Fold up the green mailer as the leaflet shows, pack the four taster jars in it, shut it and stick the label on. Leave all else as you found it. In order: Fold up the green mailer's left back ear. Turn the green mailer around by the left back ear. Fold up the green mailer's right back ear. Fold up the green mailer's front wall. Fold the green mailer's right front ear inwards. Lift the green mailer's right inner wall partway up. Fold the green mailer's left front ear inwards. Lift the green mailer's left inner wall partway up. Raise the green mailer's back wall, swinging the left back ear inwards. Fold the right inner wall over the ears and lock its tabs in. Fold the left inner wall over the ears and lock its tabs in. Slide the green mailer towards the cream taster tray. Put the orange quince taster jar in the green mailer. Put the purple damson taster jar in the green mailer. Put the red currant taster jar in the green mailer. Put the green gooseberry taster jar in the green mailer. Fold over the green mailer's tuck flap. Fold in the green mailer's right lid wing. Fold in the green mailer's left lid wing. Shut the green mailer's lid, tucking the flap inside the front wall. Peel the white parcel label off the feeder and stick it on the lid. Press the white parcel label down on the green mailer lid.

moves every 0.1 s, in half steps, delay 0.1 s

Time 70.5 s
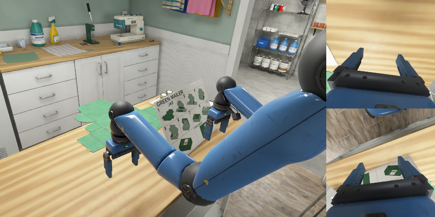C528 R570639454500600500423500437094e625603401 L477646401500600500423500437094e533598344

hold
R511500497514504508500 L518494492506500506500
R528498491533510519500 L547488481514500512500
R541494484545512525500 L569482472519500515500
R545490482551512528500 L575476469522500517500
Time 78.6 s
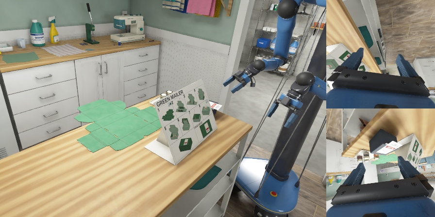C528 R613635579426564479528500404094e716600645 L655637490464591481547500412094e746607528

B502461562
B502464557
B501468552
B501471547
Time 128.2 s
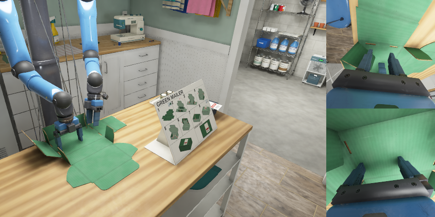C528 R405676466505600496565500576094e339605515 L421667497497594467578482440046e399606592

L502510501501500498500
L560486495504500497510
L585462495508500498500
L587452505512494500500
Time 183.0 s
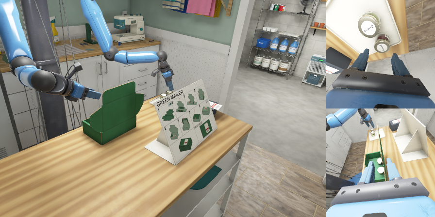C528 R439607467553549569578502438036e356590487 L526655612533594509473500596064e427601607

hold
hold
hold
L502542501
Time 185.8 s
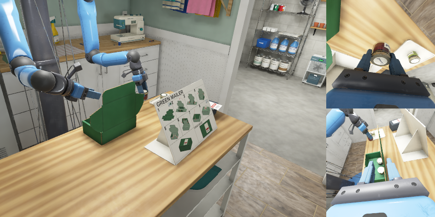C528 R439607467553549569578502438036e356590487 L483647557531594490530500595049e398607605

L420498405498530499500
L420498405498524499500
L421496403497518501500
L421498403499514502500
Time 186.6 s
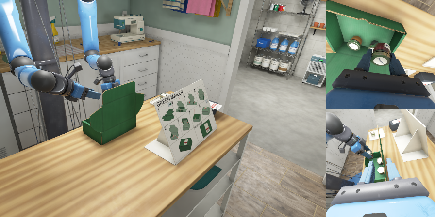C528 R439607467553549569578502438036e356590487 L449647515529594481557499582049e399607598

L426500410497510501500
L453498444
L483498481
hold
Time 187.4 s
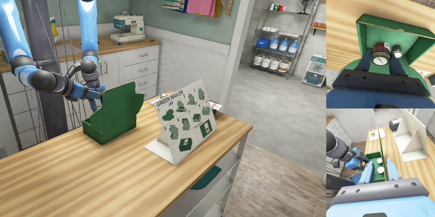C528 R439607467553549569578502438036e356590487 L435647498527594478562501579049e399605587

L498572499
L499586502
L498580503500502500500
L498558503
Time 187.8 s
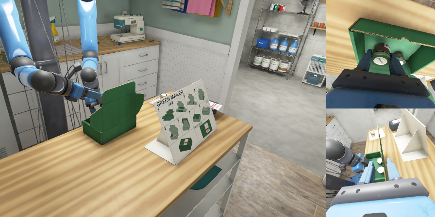C528 R439607467554549569578502438036e356590487 L435660498527594479562500579049e399605588

L499532502500500500515
L500512500
hold
hold
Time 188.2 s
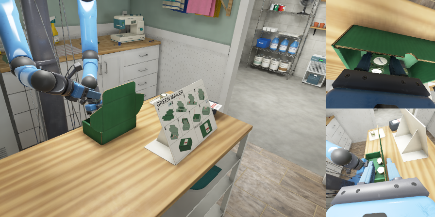C528 R439607467553549569578502438036e356590487 L435669498527594479562500578049e399605588

hold
L499500502
L499496502
L496468503
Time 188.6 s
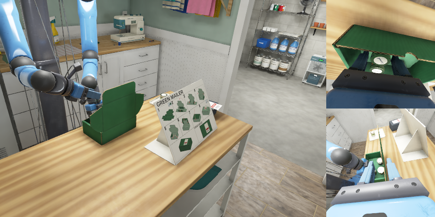C528 R439607467554549569578502438036e356590487 L435669498527594479562500578064e399605588

L494440503
L493428505
L498432512
L528456541
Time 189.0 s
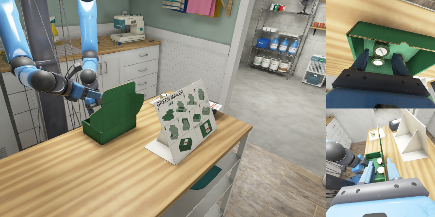C528 R439607467553549569578502438036e356590487 L434658499527594478562500578064e399605589

L560484573500496500500
L576496586
L576498589501496498500
L576498589501496498500
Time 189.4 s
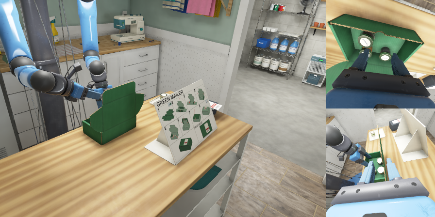C528 R439607467554549569578502438036e356590487 L444652512527594479561501579064e398607598

L575498588500496500500
L575500588503496499500
L575502588503494499500
L576502586501492498500
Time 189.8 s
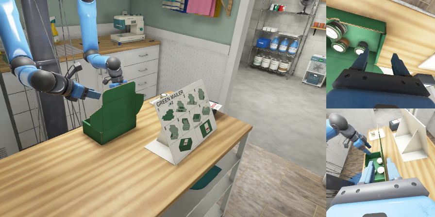C528 R439607467554549569578502438036e356590487 L461652532527594480559500581064e395607606

L576504589501492498500
L576506589500494500500
L576506586500494500500
L575504588501492498500
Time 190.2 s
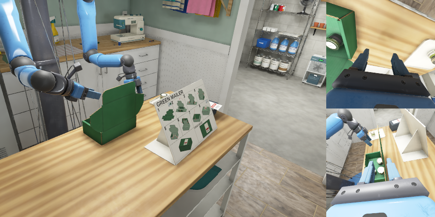C528 R439607467554549569578502438036e356590487 L477652551528594481555501584064e395607607

L576504589503492499500
L577504587503494499500
L576504586501494498500
L575504588500492500500
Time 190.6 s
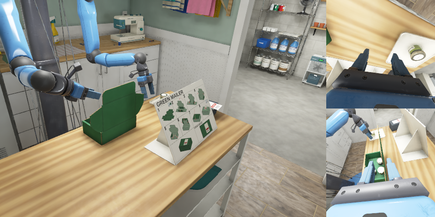C528 R439607467554549569578502438036e356590487 L494653571529594483551500586064e401607605

L576504589500492500500
L576504589501494498500
L570502580503494499500
L542500549
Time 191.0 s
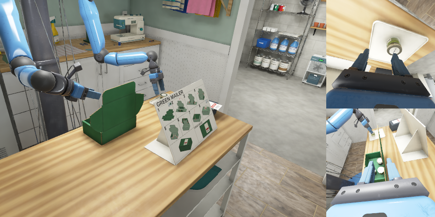C528 R439607467554549569578502438036e356590487 L510655591530594483546501589064e413605606

L514500517
hold
hold
hold
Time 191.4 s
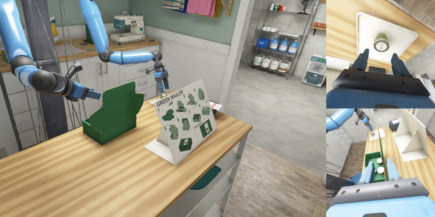C528 R439607467553549569578502438036e356590487 L516655597530594485545500589064e418604607

hold
L501542498498498499500
L502580497
L499568497
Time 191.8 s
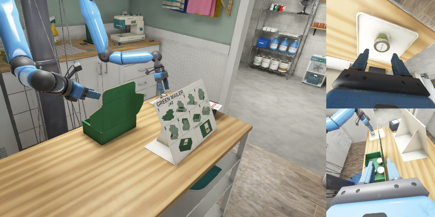C528 R439607467554549569578502438036e356590487 L516658597531594485544500590064e418604607

L498536499500500500473
L498514499
hold
hold
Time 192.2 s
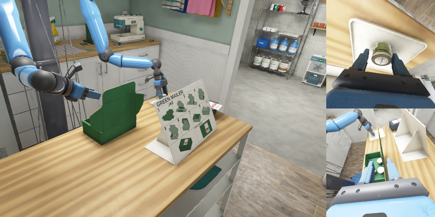C528 R439607467553549569578502438036e356590487 L516668596531594485544500590058e418604607

hold
hold
L500490500
L498448499
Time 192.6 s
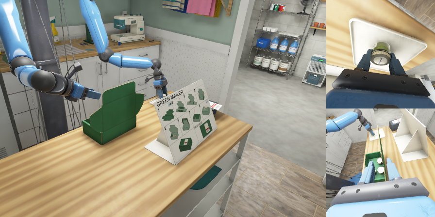C528 R439607467553549569578502438036e356590487 L516668596531594485544500590049e418604607

L493404492
L471404465500502500500
L444430436500506500500
L430462417500508500500
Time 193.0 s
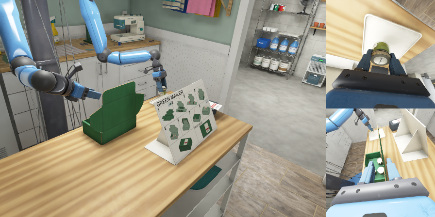C528 R439607467553549569578502438036e357590487 L512651591531594485545500589049e416605606

L423484409500508500500
L420494405500508500500
L420496405499510502500
L420496405499510502500
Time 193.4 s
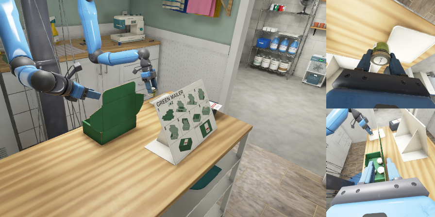C528 R439607467553549569578502438036e356590487 L495648571530594483550499586049e404607604

L420496405497508501500
L419498407497508501500
L419496407500508500500
L420496405500508500500
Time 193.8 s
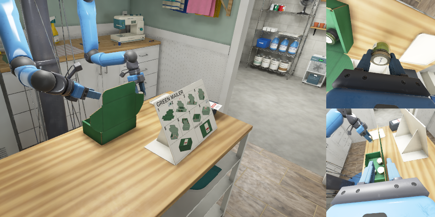C528 R439607467553549569578502438036e357590487 L477647550529594481556500583049e396607606

L423498404497508501500
L421500403497508501500
L420498405
L420500405499504502500
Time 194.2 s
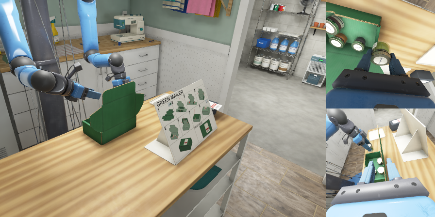C528 R439607467553549569578502438036e356590487 L460647529528594479560500580049e396607604

L425500412499504502500
L454500447
L486498481
hold
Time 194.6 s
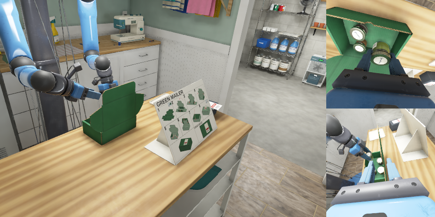C528 R439607467554549569578502438036e356590487 L448647514527594479561500579049e398607598

hold
L499500502
hold
L498518499
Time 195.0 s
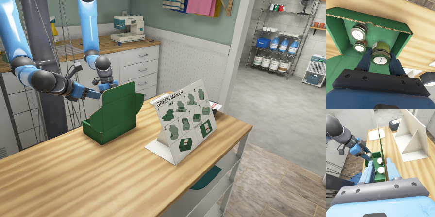C528 R439607467553549569578502438036e356590487 L448647514527594479561500579049e398607598

L500554500
L499578502500502500500
L498584503
L499570502
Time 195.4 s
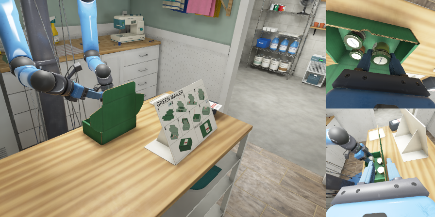C528 R439607467554549569578502438036e356590487 L448660514527594479562500578049e398607599

L499546502
L499524502500500500515
hold
hold
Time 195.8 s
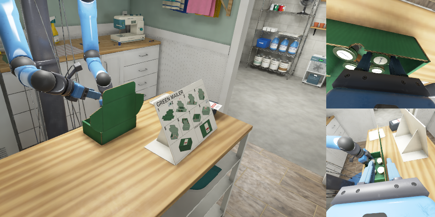C528 R439607467553549569578502438036e356590487 L448669515527594479562500578052e398607599

hold
L498482499
L496452503
L493432505
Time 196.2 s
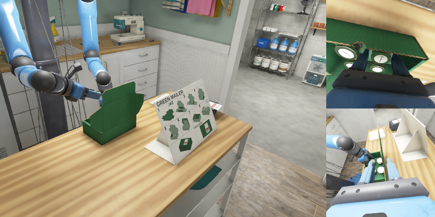C528 R439607467553549569578502438036e356590487 L448666515527594479562500578064e398607599

L492426507
L511430522500516500466
L544438548498544503500
L568442566495564504500
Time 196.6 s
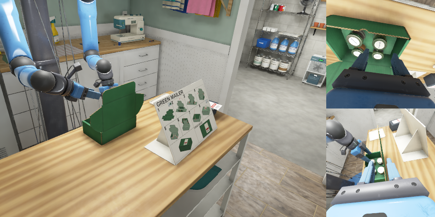C528 R439607467554549569578502438036e356590487 L449650518524594476570501572064e397607601

L574442572490570501500
L575442567489572499500
L574440553488574498500
L568440534488578498500
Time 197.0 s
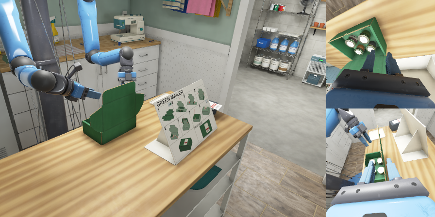C528 R439606467554549569578502438036e356590487 L465637534505592460597506525030e399607603

L558446514490582497500
L550452496490580494500
L546456484482574487500
L546468466483564490500
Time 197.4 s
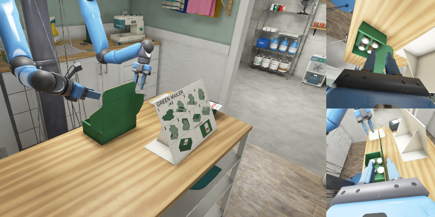C528 R439607467554549569578502438036e356590487 L478626536482587455594502465030e418603595

L553488443495548502500
L543498444501528507500
L518500471
hold
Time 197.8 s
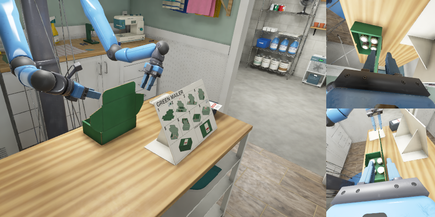C528 R439607467554549569578502438036e356590487 L487623526467585458579500438030e437594586

L499498502501500498500
hold
hold
hold
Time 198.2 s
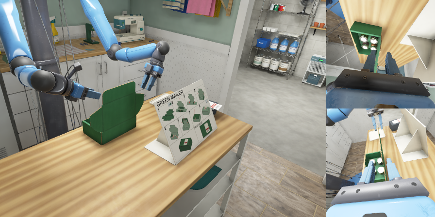C528 R439606467554549569578502438036e356590487 L487623526468585459578500438030e437593585

L501502498
L499502497
hold
hold
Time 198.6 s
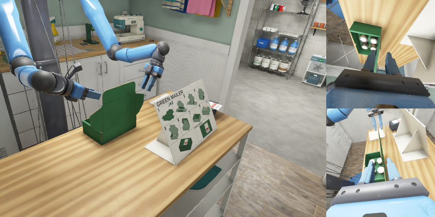C528 R439607467553549569578502438036e356590487 L487623525468585459579500438030e437593585

hold
R517514519498498499500
R533528535497498498486
R536530538497500498500
